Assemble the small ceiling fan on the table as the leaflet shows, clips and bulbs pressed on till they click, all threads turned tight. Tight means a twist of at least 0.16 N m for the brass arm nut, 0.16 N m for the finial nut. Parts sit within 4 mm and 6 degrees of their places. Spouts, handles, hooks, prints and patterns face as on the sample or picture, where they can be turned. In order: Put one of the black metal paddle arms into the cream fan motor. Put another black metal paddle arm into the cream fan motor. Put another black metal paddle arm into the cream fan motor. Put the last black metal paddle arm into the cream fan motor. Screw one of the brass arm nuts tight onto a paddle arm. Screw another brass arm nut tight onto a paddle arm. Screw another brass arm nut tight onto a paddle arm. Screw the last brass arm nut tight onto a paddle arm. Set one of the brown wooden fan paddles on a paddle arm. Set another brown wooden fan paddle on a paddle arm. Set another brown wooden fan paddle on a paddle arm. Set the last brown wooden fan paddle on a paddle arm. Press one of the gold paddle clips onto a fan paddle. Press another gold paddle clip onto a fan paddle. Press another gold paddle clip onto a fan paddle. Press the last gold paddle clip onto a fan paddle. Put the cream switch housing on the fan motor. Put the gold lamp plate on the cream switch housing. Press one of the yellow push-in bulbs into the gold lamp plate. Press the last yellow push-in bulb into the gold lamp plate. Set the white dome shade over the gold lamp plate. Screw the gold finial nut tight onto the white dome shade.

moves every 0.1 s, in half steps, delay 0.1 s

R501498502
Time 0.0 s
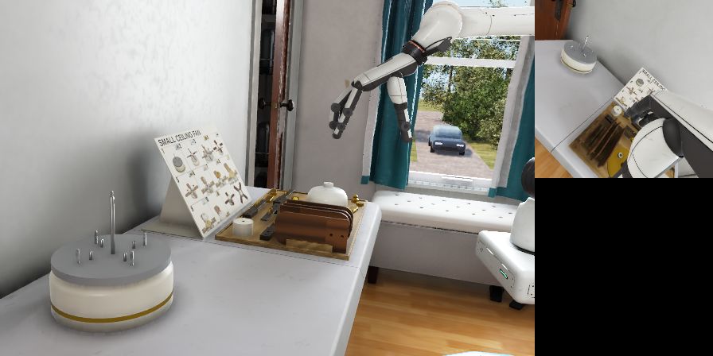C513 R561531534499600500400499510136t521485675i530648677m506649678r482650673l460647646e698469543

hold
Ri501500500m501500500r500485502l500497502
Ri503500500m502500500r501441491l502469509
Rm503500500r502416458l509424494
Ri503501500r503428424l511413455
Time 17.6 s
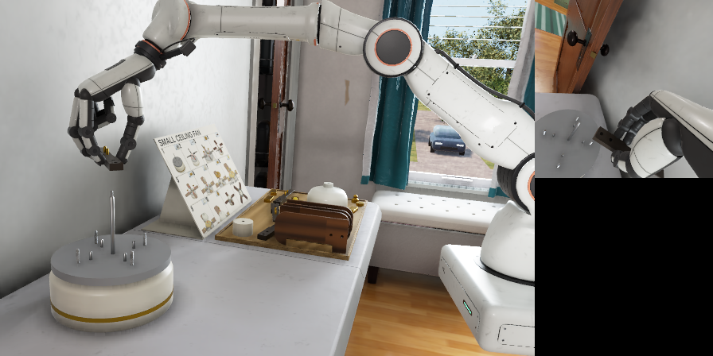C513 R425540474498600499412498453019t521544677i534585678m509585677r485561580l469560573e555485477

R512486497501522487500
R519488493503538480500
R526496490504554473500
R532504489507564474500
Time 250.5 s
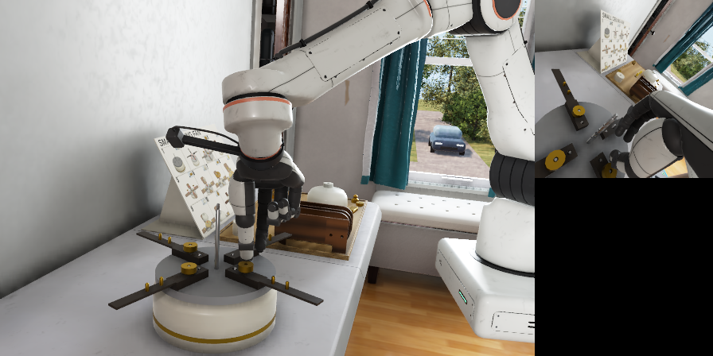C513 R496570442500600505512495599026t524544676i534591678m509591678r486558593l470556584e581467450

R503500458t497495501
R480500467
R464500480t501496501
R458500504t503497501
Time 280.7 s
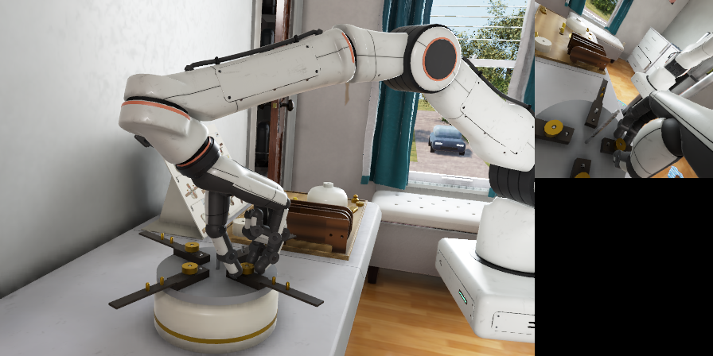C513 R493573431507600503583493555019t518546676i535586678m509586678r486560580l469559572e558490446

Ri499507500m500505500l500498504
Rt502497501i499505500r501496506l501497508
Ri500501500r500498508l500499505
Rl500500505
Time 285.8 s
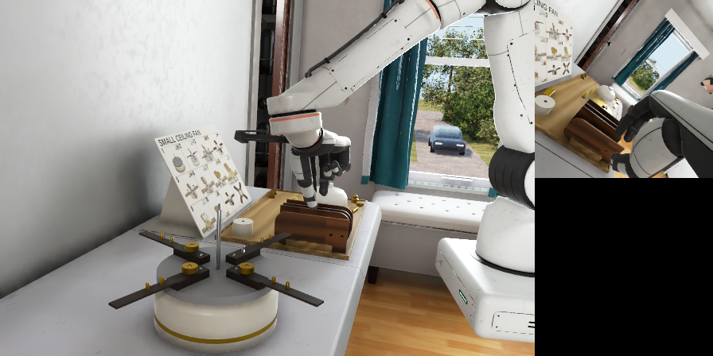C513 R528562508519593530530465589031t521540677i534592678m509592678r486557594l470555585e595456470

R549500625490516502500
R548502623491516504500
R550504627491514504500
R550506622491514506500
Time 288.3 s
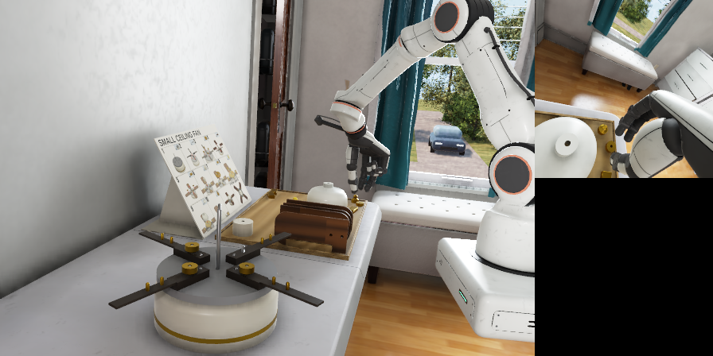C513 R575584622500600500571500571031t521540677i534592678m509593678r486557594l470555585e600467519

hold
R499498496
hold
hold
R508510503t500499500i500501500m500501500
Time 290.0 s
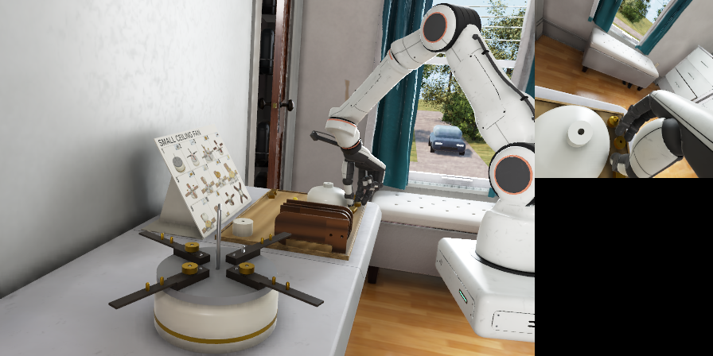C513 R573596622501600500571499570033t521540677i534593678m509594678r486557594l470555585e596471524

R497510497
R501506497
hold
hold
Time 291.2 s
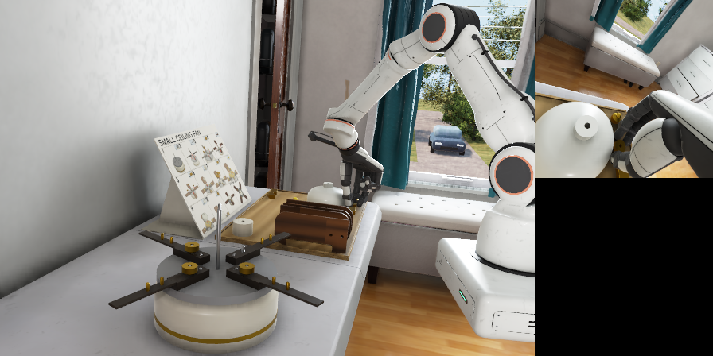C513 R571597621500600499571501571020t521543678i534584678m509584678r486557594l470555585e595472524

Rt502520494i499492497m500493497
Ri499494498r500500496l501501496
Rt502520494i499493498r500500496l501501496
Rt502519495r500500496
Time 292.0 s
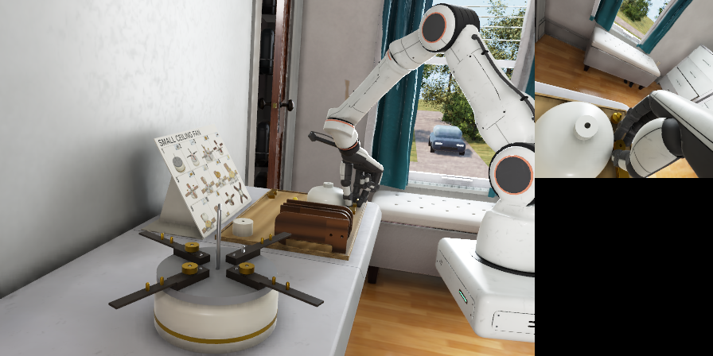C513 R571597621500600499571501570015t521546677i534582678m509582677r486557584l470557576e595472524

R504500500t501514496l500501497
R504490500
R504472499502500499500t501515496i498494498m499495498r500502498l500501498
R501450497t501516496i498492498m499493498
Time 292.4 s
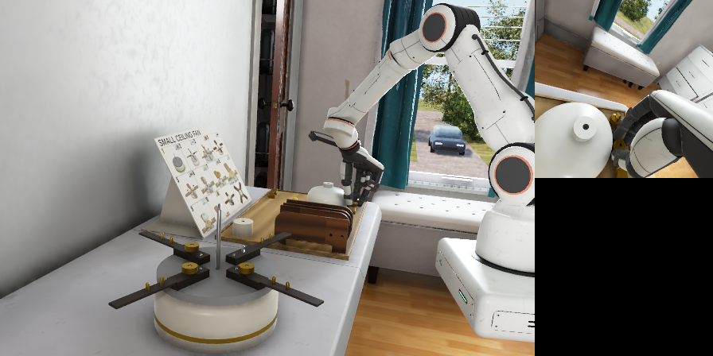C513 R572596621500600499571500570015t521547677i534583678m509583677r486558581l469558573e596472524

R499444498t501516495m499493497r500502499
R500456500i498491497r499502499
R500474500t501514496i498492497
R501488497t500513496
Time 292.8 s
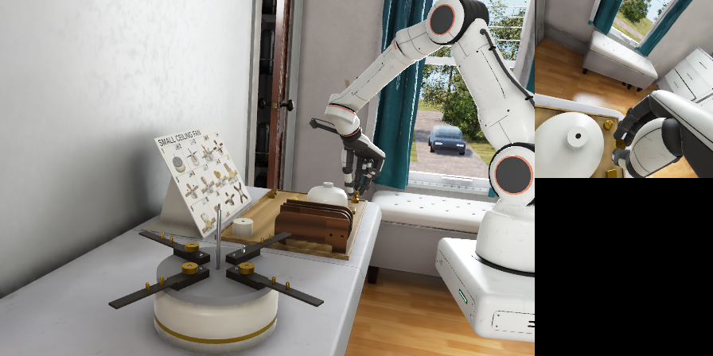C513 R572586621500600500571500570014t522548676i534582678m508583678r486561579l469559572e598468520

R501496497t500514496
Rt500515496
hold
R498490494500498500500i498492497
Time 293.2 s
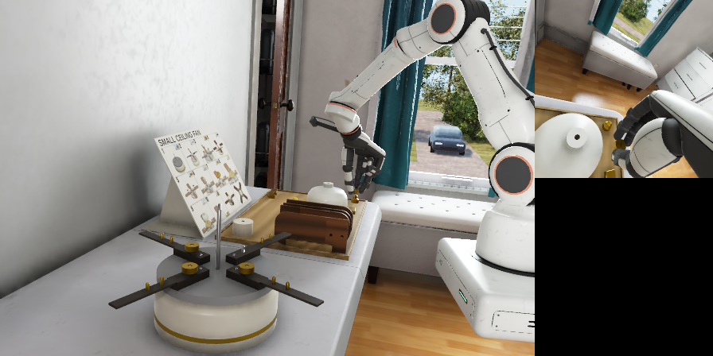C513 R572585621500600500571500570014t522547677i534582678m508583677r485561579l469559572e598467519

R495474487500494500500
R485458463498486501500
R470450428496474501500
R457450403494464502500
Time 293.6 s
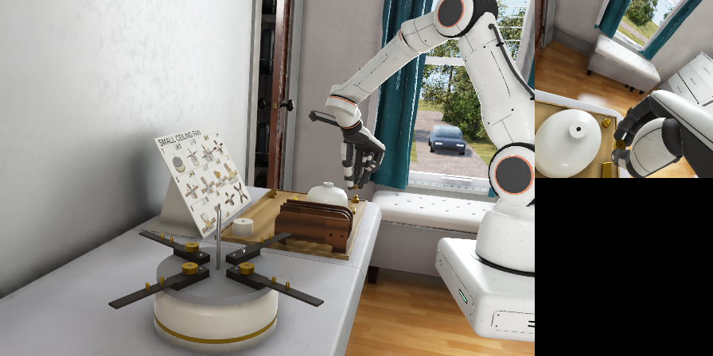C513 R569579616500600499565501576014t522547677i533583678m508583677r485561579l469559572e600464515

R450458389494458502500
R447468383494456500500
R447474381494454500500t499514496
R446476379493454503500
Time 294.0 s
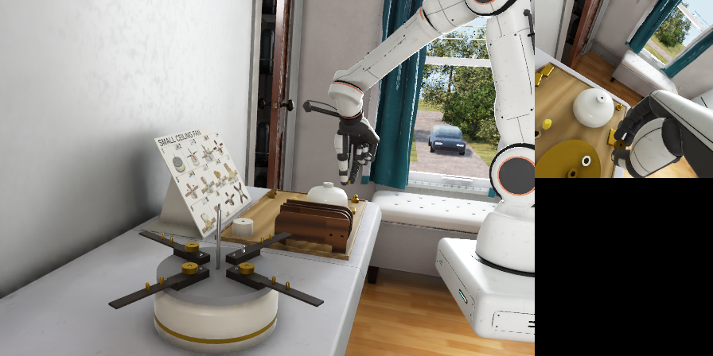C513 R558571592501600496538503592014t522547677i533582678m508583677r485561579l469559572e607455497

R447478377493454503500
R446482379494454500500
R445484378494452500500
R446486379494454502500
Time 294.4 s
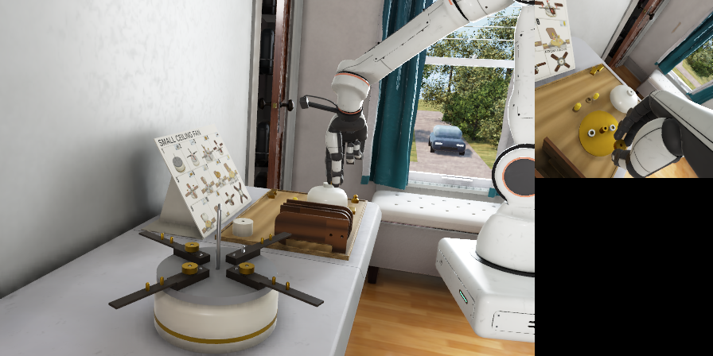C513 R545567565503600494504506600014t521547677i533582678m508583677r485561579l469559572e617451482

R444486380494454502500
R443488376494454502500
R443490378494454502500
R445492378494452502500
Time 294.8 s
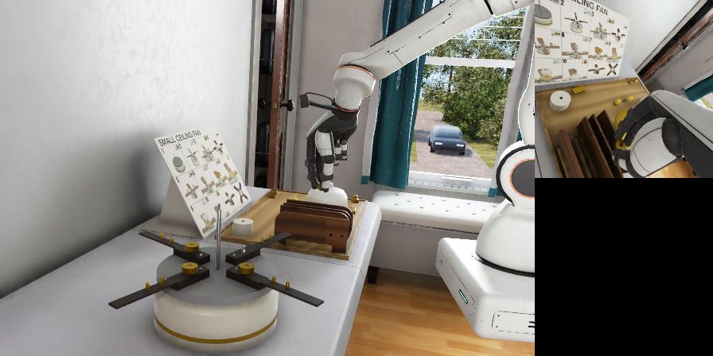C513 R533564539505600495470507595014t521547677i533582678m508583677r485561579l469559572e627450474

R445492378494452502500
R445494378494454502500
R445494378495454504500
R442496375495452504500
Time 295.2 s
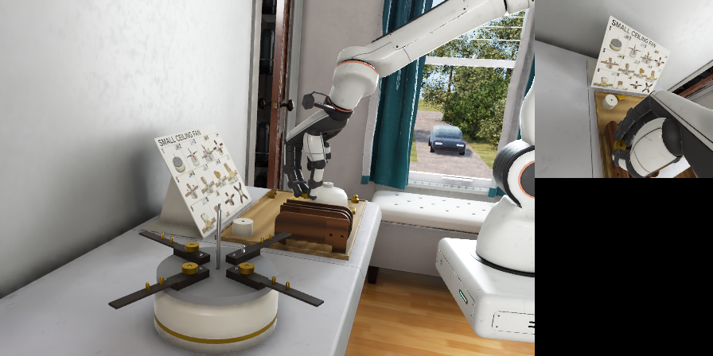C513 R521563513506600496439507579014t521547677i533582678m508583677r485561579l469559572e632450473

R445496378497454503500
R445498376498454505500
R445500376498454505500
R445504378498454505500
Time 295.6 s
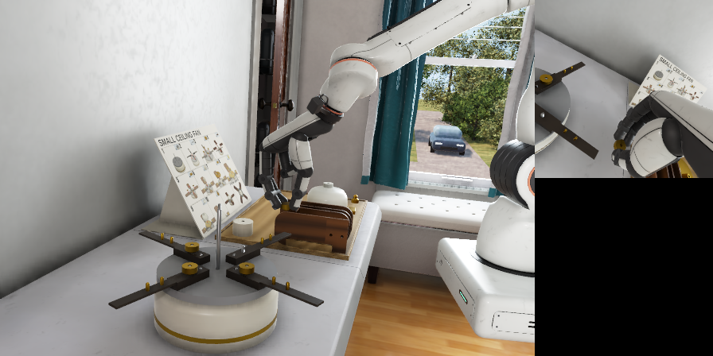C513 R509562486505600499415505553014t521547677i533582678m508583677r485561579l469559572e629450475

R446506379498456505500t498515496
R450508389496460506500
R457512401496464506500
R468514429498474505500
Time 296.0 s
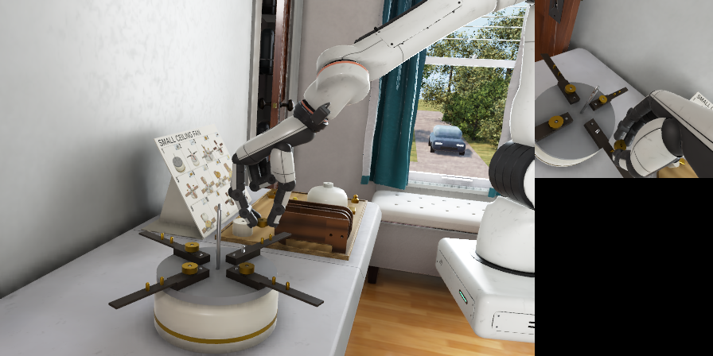C513 R498564461503600502403502524014t519547677i533582677m508583677r485561579l469559572e620450474

R481514456498484505500t500513496i499493498
R490512480497492503500m501494498
Rt500512496i499494498
Rt500512497
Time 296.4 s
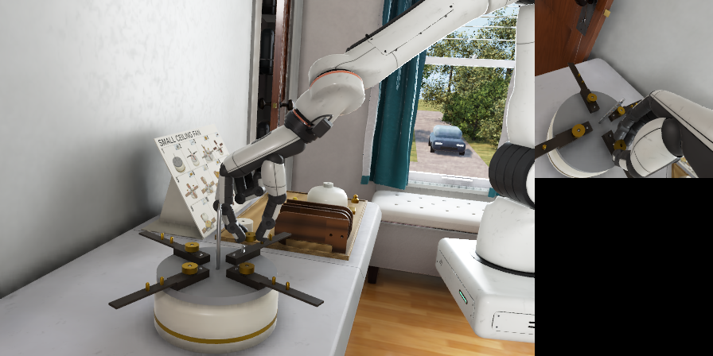C513 R494567452501600502401501514014t519547677i534582678m509583678r485561579l469559572e614451472

R501498502t500511497m500495498
R502498499498500501500m500494497
hold
R501498502
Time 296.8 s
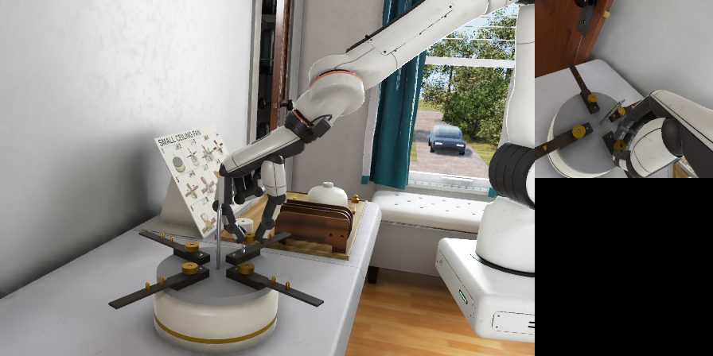C513 R493567452500600501401500514015t519546677i534582677m509583678r485561579l469559572e614451472

Rt501513496
R497502503t501514496i499494498m499493497
R487510505501500502500
R485514506t501515496i498493498
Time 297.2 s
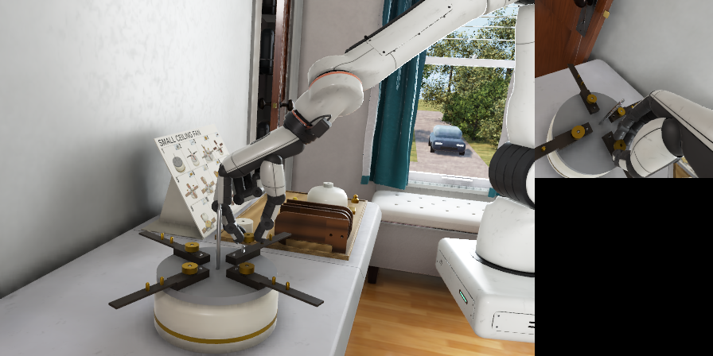C513 R493567453500600501401500514015t520547677i534582677m509583678r485561579l469559572e614451472

R493516503i498492498m500492497
R499512503
hold
Rt501514496i498493497m500494497
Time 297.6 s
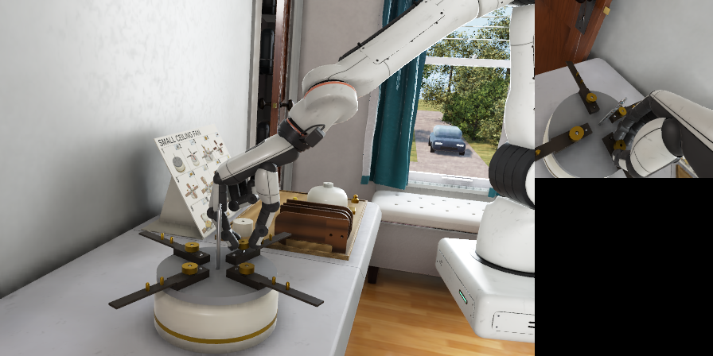C513 R491571453500600501401500514014t520547677i534582678m509583678r485561579l469559572e610452471

Rt501512497i499494498m500495498
Rt501511497i499495498m500496498
Rm500495498
Rt500510497
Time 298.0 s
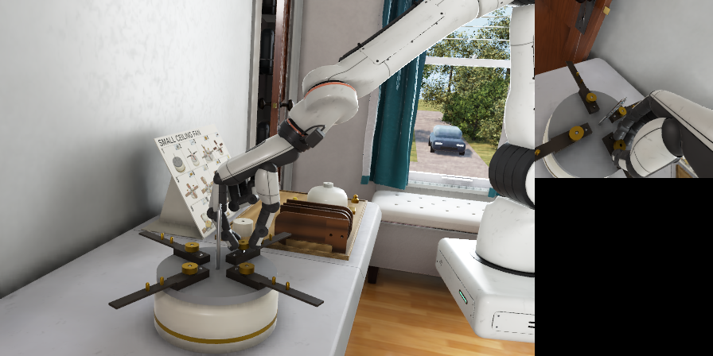C513 R491571453500600501401500514015t520547677i534582678m509583678r485561579l469559572e610452471

R501498504
hold
Rt501512497i498493498m500494498
Rt501514496m500493497
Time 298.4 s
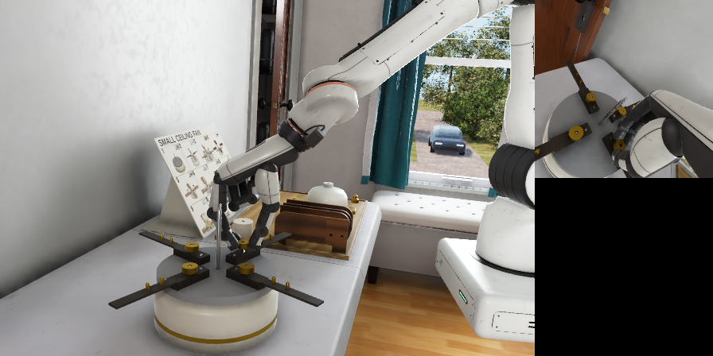C513 R491571453500600501401500514015t521546677i534582678m509583678r485561579l469559572e610452471

Ri498492497
Rm499494497
R503504503500502500500t500513496i498493497
R503508503500508500500
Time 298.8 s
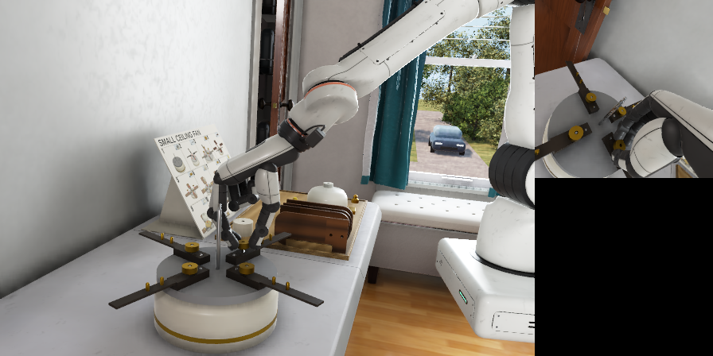C513 R491571453500600501401500514014t521547677i534582678m509582677r485561579l469559572e610452471

R501508502500524500500t500515496i498492497
R501504504500544500500m500494498
R501502504502560499500t500516496
R501502504502568499500
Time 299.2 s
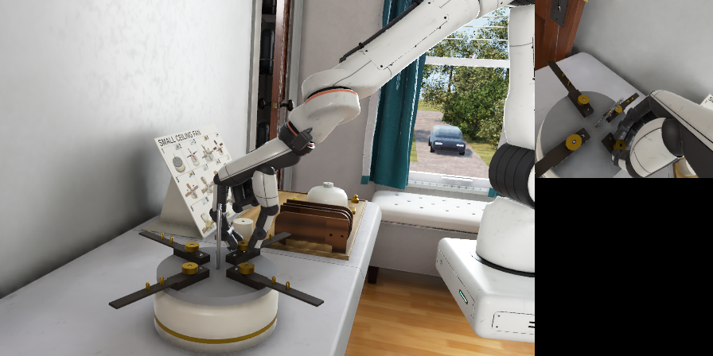C513 R491571453500600500407499536014t521546677i533582677m508582677r485561579l469559572e608452470

R501502504502556499500
R501502504502538499500
R501502504502520499500
hold
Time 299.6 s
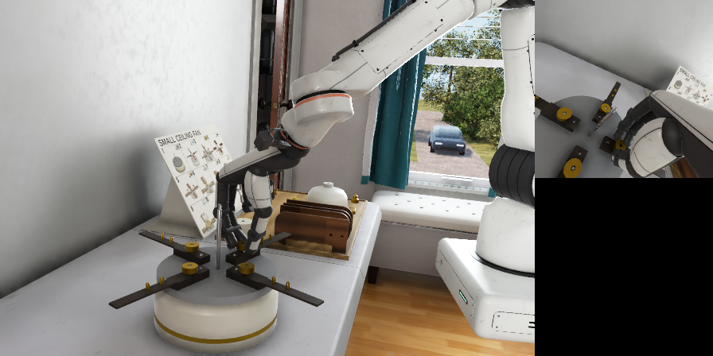C513 R491571453500600501426499567014t521546677i533582677m508581677r485561579l469559572e602454466

Rt499515496i499493498m500496498
hold
Rt499513496i499494498
Rt500505499i499498500m500498500
R502500506t500499500i500501500m500501500
Rt500499500i500501500
R501500504t500499500i500502500m500502500
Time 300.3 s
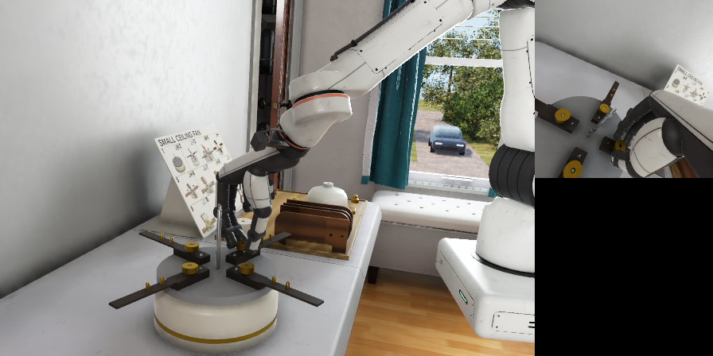C513 R491571454500600501426499568017t521544677i534582678m508582677r485561579l469559572e601454465

R501496504501488502500t500499500i500502500m500503500
R500492504501472504500t500497499i500505499m500506500r500500501l500500501
R500490504500462506500t500496499i500507500m500507500r500499502l500499502
R498492505501460508500t500498499m500506501r500497509l501497507
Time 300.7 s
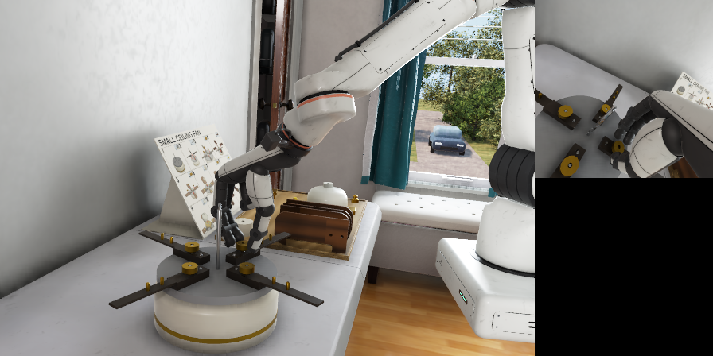C513 R490571454498600502418497557025t521540677i534586677m508587677r485561580l468559572e604453467

R487494494500474506500r500498506l502496507
R474496482r501496506l501498508
R461498489t501503499i500501500r501498505l501500505
R456498509t501506499l500501504
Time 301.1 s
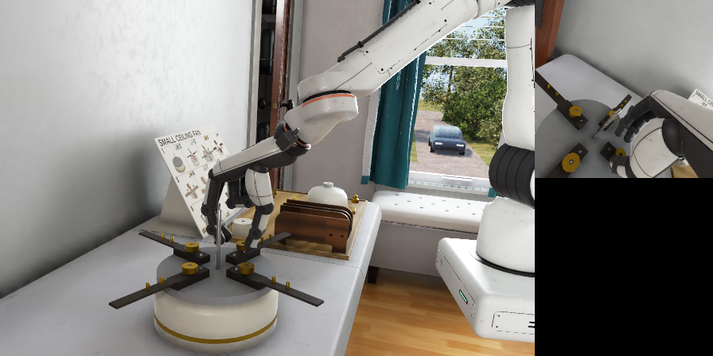C513 R486570452495600502410495543034t521535677i533591678m508591678r486557588l469555581e606453468

R469500531t500508499r500500503l501500503
R488500546t498508499r499500502
R514500546t495504499r499501502
R532500537t496500500r500501502
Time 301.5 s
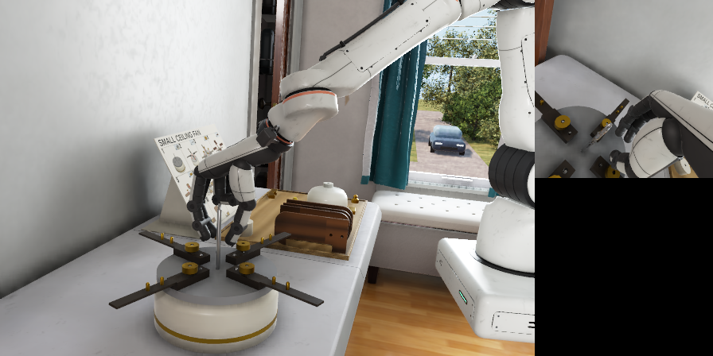C513 R481570458495600502410495544027t523543676i534591678m508591678r486556592l470556585e601454468

R542498514t498498501
R544498491t499497501
R530498473t501498501
R515500462
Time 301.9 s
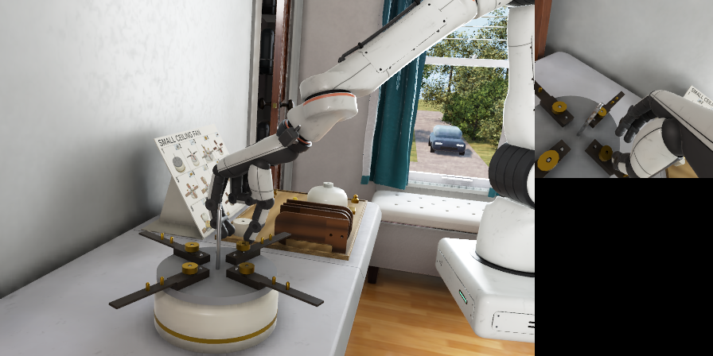C513 R489570460494600502410494544027t520543676i534591678m508591678r486557594l470556585e608452470

R491500461
R472500466t503500500
R461502488t504502500
R456502509t504505499
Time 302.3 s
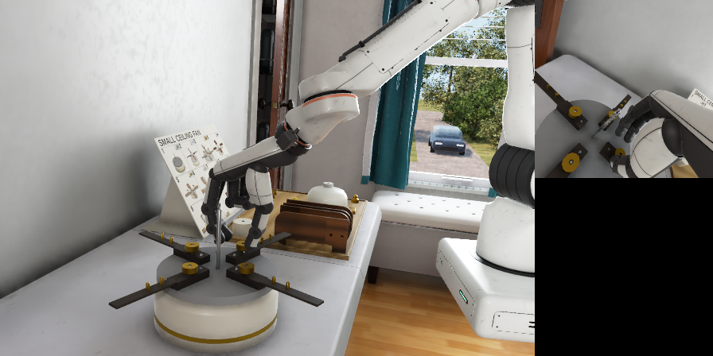C513 R486570452495600502410494544034t520536677i534591678m508591678r486557594l470556585e606453468

R467500530t501507499
R486500546t498507498
R510500548t495504499
R532500537t495501500
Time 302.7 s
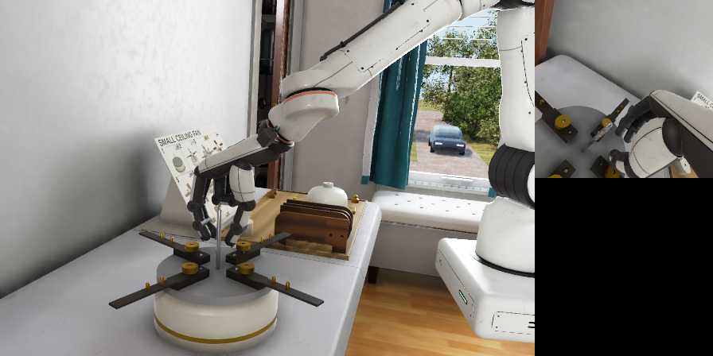C513 R481570458495600502410495544026t524544676i534591678m508591678r486557594l470556585e601454468

R542498514t497498500
R542498492t498496501
R528498472
R514500460t501498501
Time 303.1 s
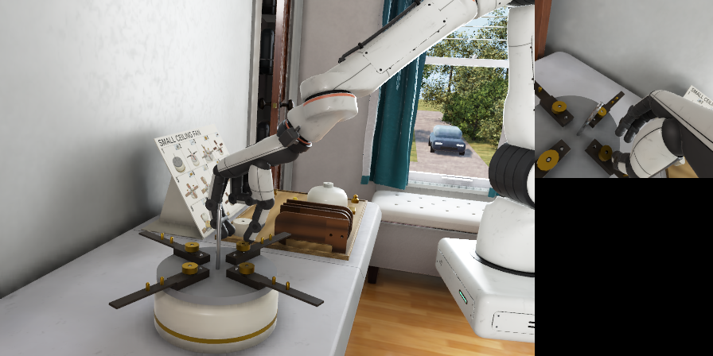C513 R489570460494600502410494544027t520543676i534591678m508591678r486557594l470556585e608452470

R493500460
R472500468
R458500486t504502500
R454500508t504505499
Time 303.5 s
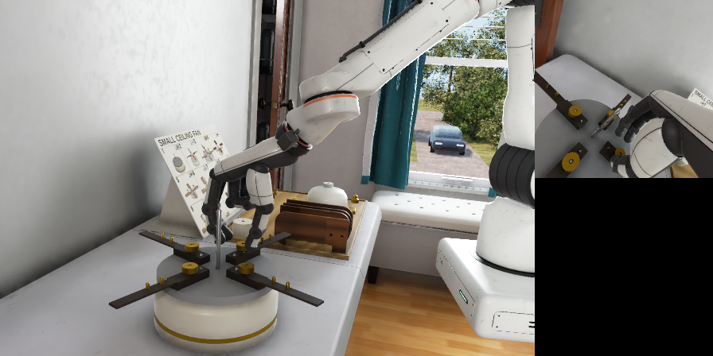C513 R486570452495600502410494544034t520536678i534591678m508591678r486557594l470556585e606453468

R468502532t501507498
R486502546t499507498
R511500545t495504499
R530498538t495500500
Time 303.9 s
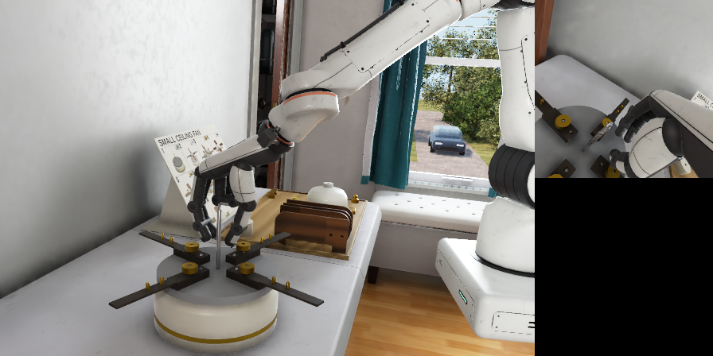C513 R481570458495600502410495544026t525544676i534591678m508591678r486557594l470556585e601454468

R540498514t496498501
R543500494t498496501
R530498473t500497501
R514498460
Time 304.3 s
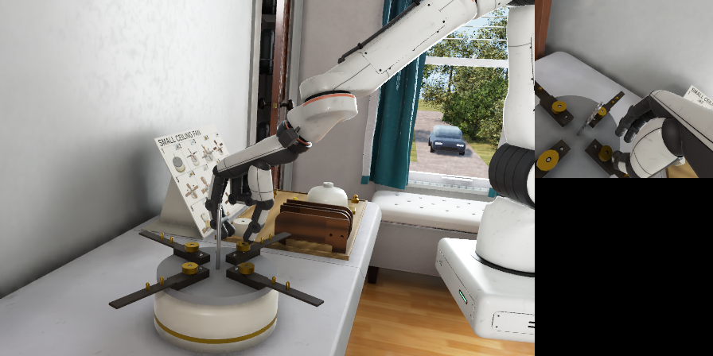C513 R489570460494600502410494544027t520543676i534591678m508591678r486557594l470556585e608452470

R490498459
R470500467t503499500
R459502488t503501500
R456502509t504504499
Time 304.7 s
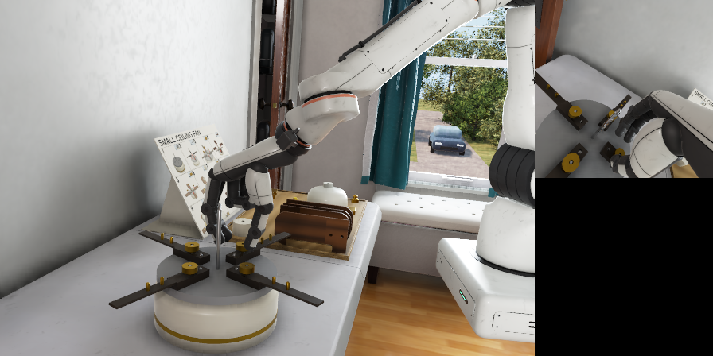C513 R486570452495600502410494544033t520537677i534591678m508591678r486557594l470556585e606453468

R469502531t501506499
R486502546t499507499
R509500546t495504499
R531500535t494501500
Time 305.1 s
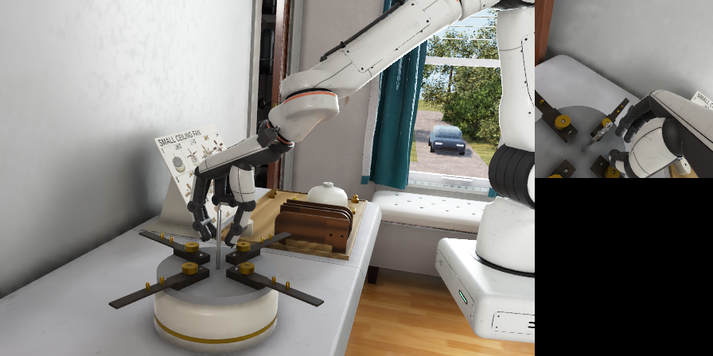C513 R481570458495600502410495544026t525544676i534591678m508591678r486557594l470556585e601454468

R542498514t496499500
R543500494t496496501
R528498474t499497500
R512498461t501496501
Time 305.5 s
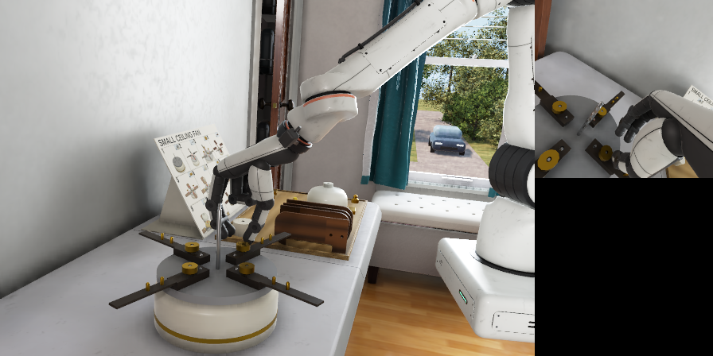C513 R489570460494600502410494544026t520544676i534591678m508591678r486557594l470556585e608452470

R491498461
R472500466t504498501
R461502488t505501500
R456502509
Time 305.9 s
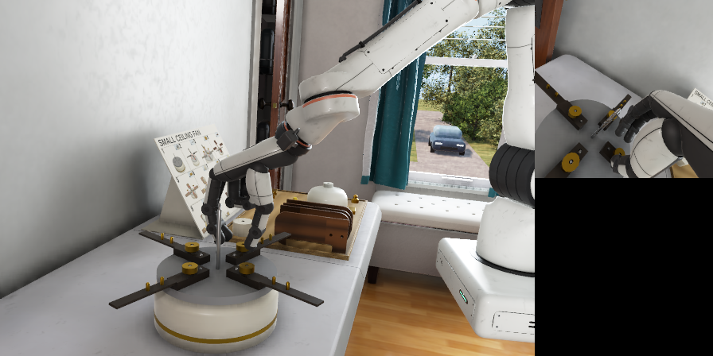C513 R486570452495600502410494544033t520537677i534591678m508591678r486557594l470556585e606453468

R467502530t502506499
R483502545t499506499
R510500548t495504499
R532500537t494501500
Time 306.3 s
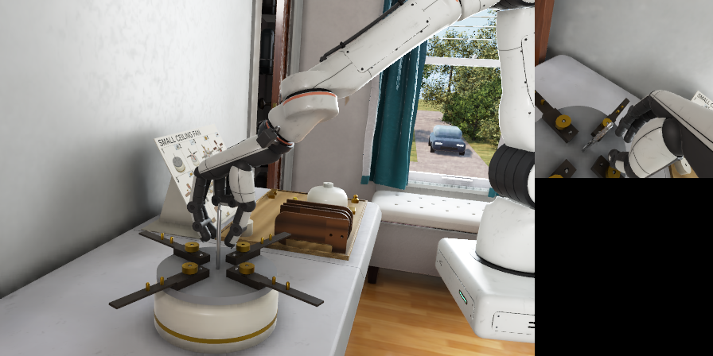C513 R481570458495600502410495544026t525544676i534591678m508591678r486557594l470556585e601454468

R542498514t496499500
R543500494503498501500t497496501
R534502472502486499500
R522510459500474500500t500497500
